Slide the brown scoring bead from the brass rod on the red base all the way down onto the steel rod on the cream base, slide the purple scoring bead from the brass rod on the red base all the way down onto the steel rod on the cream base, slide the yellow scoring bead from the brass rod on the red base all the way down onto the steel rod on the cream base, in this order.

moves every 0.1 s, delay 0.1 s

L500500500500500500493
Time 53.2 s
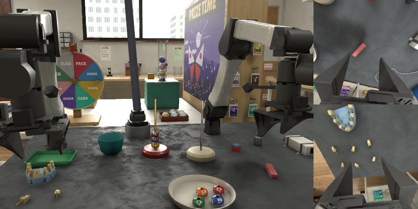C511 R439554377500600503595499530075 L580555420499600502596501529075

L500497501499505499500
L499492502499512497493
L498483503496518495500
L496474503493521494492
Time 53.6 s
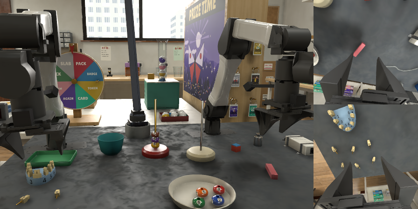C511 R439554377500600503595499530075 L580553420502600500599498515061

L495462505489525492500
L494453508487528490493
L487451512487532489500
L476455514489537488500
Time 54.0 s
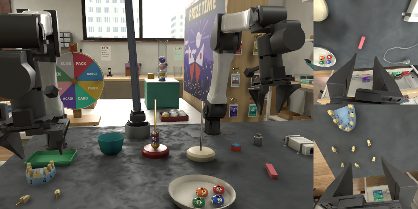C511 R439554377500600503595499530075 L577536422511597480597485479046

L465465519492543487500
L458475523496547486500
L453483527498551485500
L452488527499552485500
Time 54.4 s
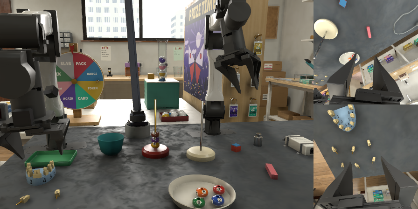C511 R439554377500600503595499530075 L560525430509593464560466428046

L452493528499554484500
L451496529499556483500
L450500529499557482500
L449502528498557482500
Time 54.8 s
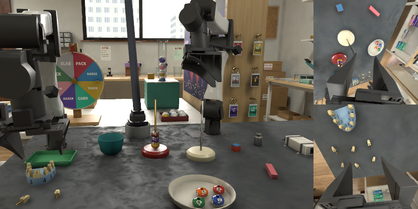C511 R439554377500600503595499530075 L540523440498591458485459410046

L447503527498556481500
L446503525497553481500
L444504523497549482500
L444504523497546482500
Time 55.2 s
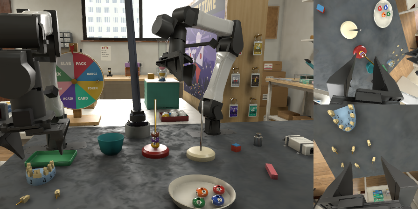C511 R439554377500600503595499531075 L518524450489591459420468449046

L449504520496541482500
L458504517496535483500
L470504513496528486500
L480503509497522488500
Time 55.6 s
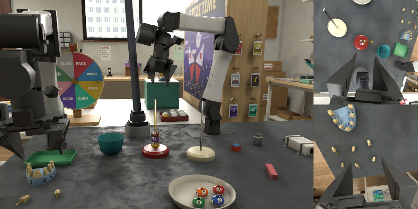C511 R439554377500600503595499530075 L501526457490591460401487496046

L489502505498515492500
hold
L498500501499502498500
hold
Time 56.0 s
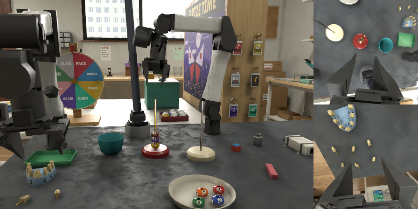C511 R439554377500600503595499530075 L498526459491591459401494509046

hold
L500502497501498500500
L501505493503494499500
L500515488504492499500
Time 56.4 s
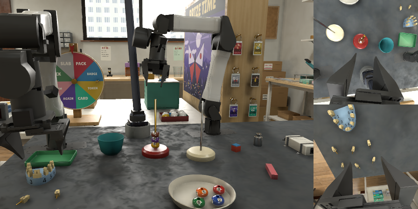C511 R439554377500600503595499530075 L498527458494592460400496506046

L498527482502491500500
L498539483500492500500
L499549489500495500500
L502550494
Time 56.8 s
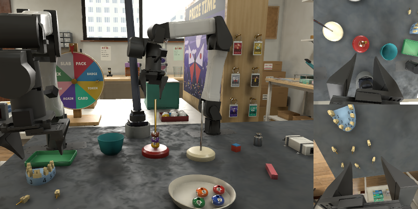C511 R439554377500600503595499530075 L497541452497592461400495496046

L504546497
L503537499
L502526501
L501516500
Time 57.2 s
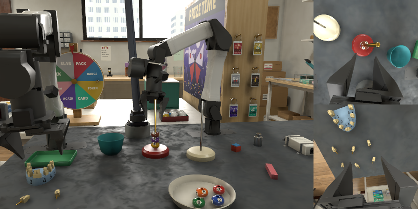C511 R439554377500600503595499530075 L498556451497592461400495496046

hold
hold
hold
L500502497
L499503492500500499500
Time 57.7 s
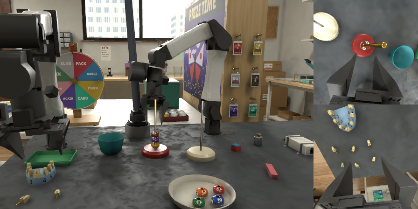C511 R439554377500600503595499530075 L498557451497592461400495495046

L499504486500497499500
L499506481500495500500
L501512482500494500500
L503518487500496500500
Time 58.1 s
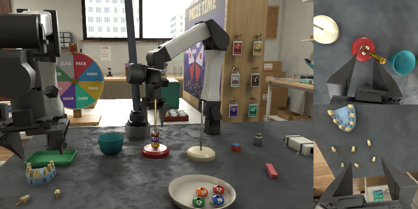C511 R439554377500600503595499530075 L499560446501592461401497491046

L502517494500498500500
L502512498
hold
hold
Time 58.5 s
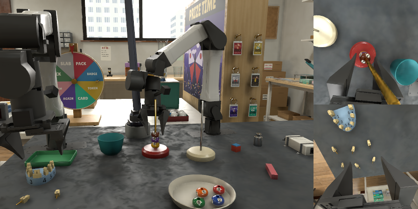C511 R439554377500600503595499530075 L499565443501592461401496488046

hold
L501503500500500499477
hold
hold
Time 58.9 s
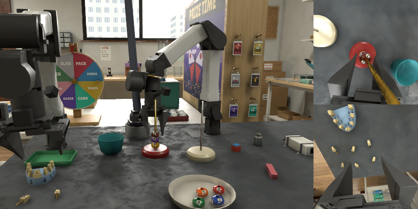C511 R439554377500600503595499530075 L499565444502592461401497488027

hold
hold
L501502500501500500496
hold
hold
